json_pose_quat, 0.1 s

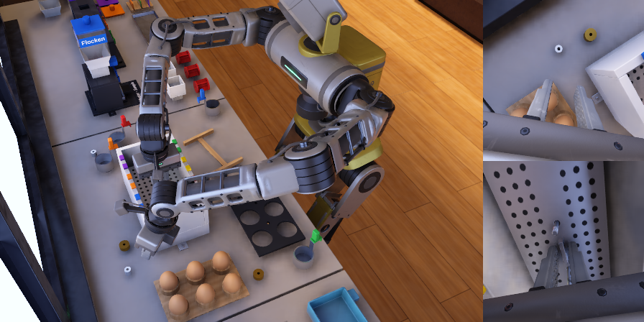R 494 -28 85, 0 0 -100, 100 -8 0, 16. L 597 166 122, 20 -24 -95, -77 -64 0, 32. Base. Camera 736 839 1070, -34 -61 -71, -87 49 0
{"right": {"position": [0.494, -0.028, 0.085], "rotation": [0.001, 0.737, 0.676, 0.000], "gripper": 0.016}, "left": {"position": [0.597, 0.166, 0.122], "rotation": [0.066, 0.894, -0.419, 0.143], "gripper": 0.032}, "base": [0.000, 0.000, 0.000]}

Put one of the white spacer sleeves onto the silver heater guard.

{"right": {"position": [0.494, -0.031, 0.114], "rotation": [0.001, 0.736, 0.677, 0.000]}}
